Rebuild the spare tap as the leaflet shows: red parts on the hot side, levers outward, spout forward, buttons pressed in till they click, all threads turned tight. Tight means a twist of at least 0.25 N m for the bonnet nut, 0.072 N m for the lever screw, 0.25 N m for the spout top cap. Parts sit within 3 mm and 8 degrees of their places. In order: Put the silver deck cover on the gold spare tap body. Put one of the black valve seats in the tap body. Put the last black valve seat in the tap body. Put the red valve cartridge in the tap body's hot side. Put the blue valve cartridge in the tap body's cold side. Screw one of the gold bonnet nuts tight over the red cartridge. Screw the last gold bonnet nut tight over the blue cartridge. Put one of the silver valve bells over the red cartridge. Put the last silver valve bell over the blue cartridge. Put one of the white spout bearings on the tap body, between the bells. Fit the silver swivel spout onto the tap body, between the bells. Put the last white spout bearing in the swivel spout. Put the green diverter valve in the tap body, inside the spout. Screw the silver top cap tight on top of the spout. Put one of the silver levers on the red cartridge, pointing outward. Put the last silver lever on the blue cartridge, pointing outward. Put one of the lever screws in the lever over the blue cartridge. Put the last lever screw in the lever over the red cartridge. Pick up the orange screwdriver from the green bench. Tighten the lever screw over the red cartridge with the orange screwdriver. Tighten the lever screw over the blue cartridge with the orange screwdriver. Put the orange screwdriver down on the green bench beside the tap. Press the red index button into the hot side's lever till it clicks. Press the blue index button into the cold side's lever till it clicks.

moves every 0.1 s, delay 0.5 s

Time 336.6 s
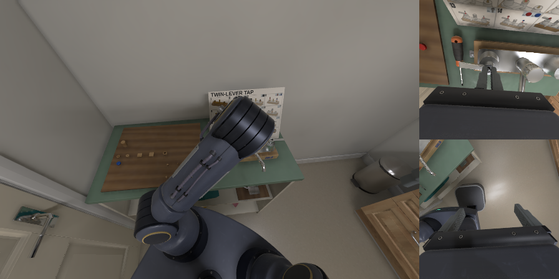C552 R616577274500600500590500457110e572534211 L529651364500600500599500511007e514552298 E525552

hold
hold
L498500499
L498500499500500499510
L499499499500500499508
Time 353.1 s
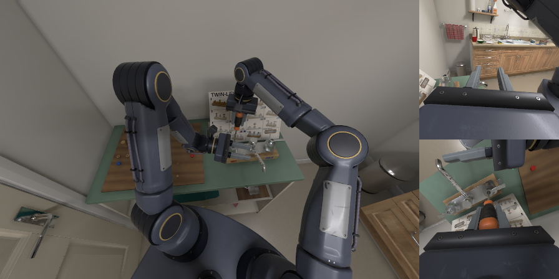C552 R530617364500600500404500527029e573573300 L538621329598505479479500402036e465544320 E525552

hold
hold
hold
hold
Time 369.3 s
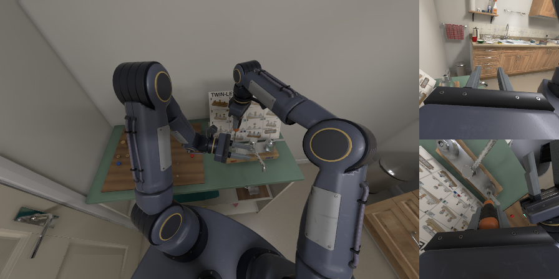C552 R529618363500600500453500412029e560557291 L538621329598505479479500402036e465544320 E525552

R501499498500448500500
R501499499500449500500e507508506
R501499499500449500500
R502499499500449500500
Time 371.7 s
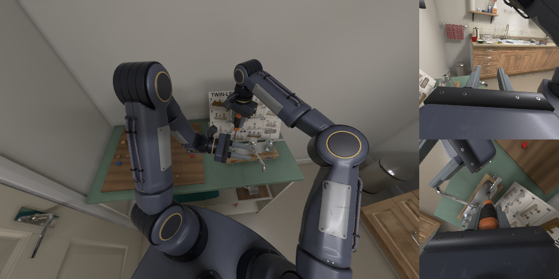C552 R530618364500600500426500567029e573572300 L538621329598505479479500402036e465544320 E525552

R500501498500555500500
R500501497500555500500
R500501497500555500500e498495497
R500501497500556500500
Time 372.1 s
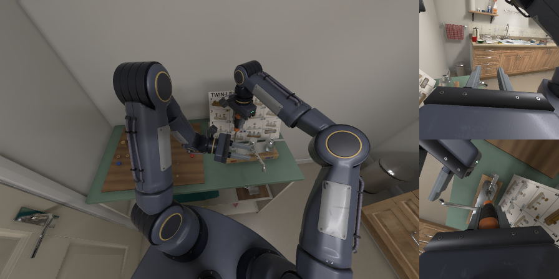C552 R530619364500600500453500588029e572571299 L538621329598505479479500402036e465544320 E525552

R500501497500556500500
R500501497500556500500
R499501498500555500500e496497498
R499501498500555500500
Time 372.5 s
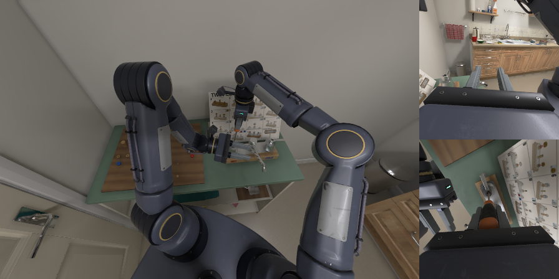C552 R530619364500600500531500595029e571568297 L538621329598505479479500402036e465544320 E525552

R499501498500555500500
R499501498500555501500
R499501498500555501500
R499501498500555500500e495496498
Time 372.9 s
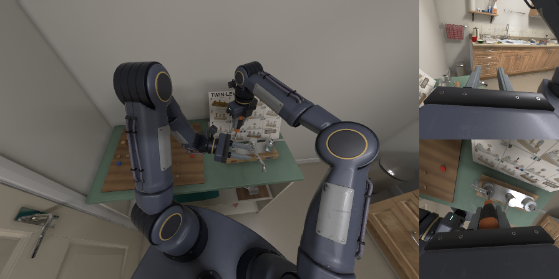C552 R530619363500600500591500542029e570565296 L538621329598505479479500402036e465544320 E525552

R498501498500554500500
R499501498500554500500
R499501498500554500500
R499501499500556500500
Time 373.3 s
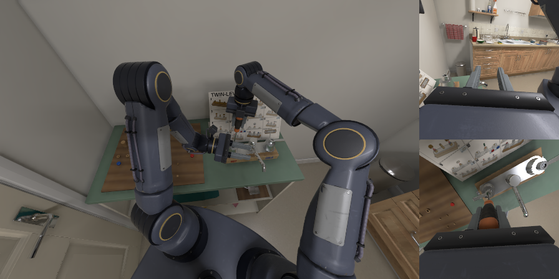C552 R530619363500600500593500463029e567562294 L538621329598505479479500402036e465544320 E525552

R499501499500555501500e493498499
R499501499500555501500
R499501499500551500500
R499501499500533500500
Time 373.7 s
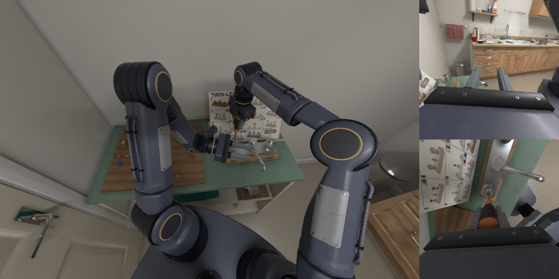C552 R530619363500600500547500412029e565560293 L538621329598505479479500402036e465544320 E525552

R499501499500513500500
hold
hold
R500498498500495501500
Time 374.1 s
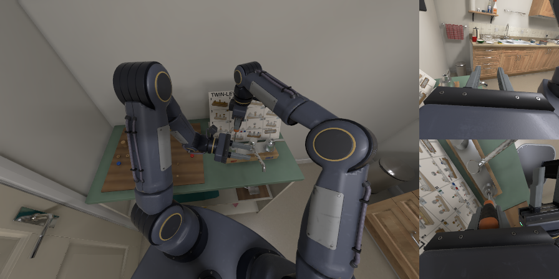C552 R529619363500600500459500409029e561558291 L538621329598505479479500402036e465544320 E525552

R500496498500487501500
R500495498500471501500
R500496498500456501500e509505504
R502499498500450500500e511507505
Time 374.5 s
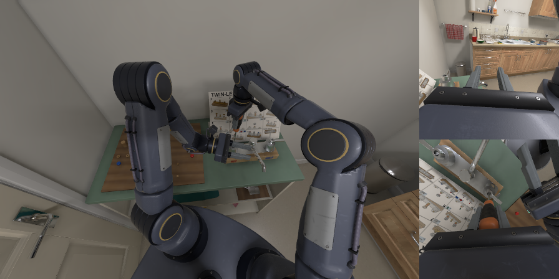C552 R529619363501600500435501424029e559557291 L538621329598505479479500402036e465544320 E525552

R502500498500449500500
R501499498500448500500
R501498498500448500500
R501499498500449500500
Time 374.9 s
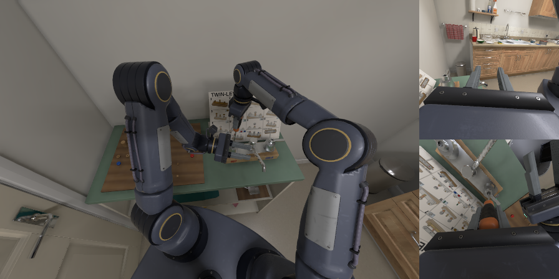C552 R529619363500600500446500416029e560557291 L538621329598505479479500402036e465544320 E525552

R501499498500449500500
R501499498500449500500e508508505
R501499499500448500500
R502500499500449500500
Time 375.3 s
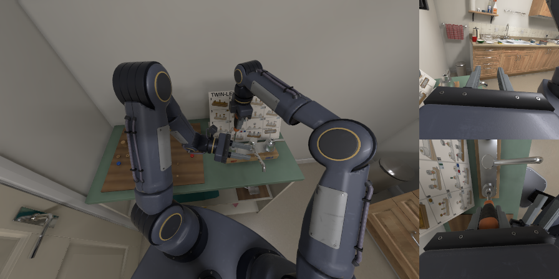C552 R529618363500600500527500404029e564559292 L538621329598505479479500402036e465544320 E525552

R501499499500448500500
R501499499500449500500
R501499499500449500500
R501499499500449500500e505509506
